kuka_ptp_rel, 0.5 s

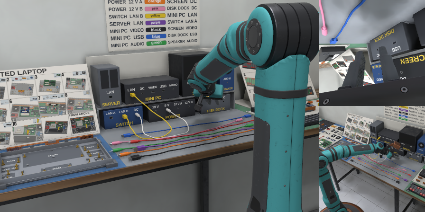R joints 16 -5 116 -55 32 72, 681 -278 92, 53 -61 -60, 76 65 1, 25. Camera -426 499 415, 88 -42 -24, -44 -90 -4

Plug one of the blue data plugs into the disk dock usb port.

PTP_REL {A1 3.09, A2 5.88, A3 -6.63, A4 -0.96, A5 14.04, A6 10.67}
